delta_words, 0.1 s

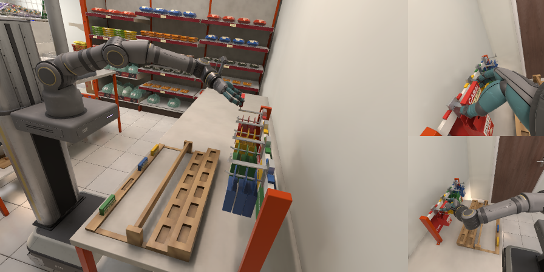R 156 203 673, 90 37 -21, -22 0 -97, 55, tips 13 7 104, 18 74 106, 3 74 105. Base. Camera 1313, 5 48 87, 99 -11 0

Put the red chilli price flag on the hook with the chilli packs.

R right 1 down 9 close 15t501513499i500492500m500493499
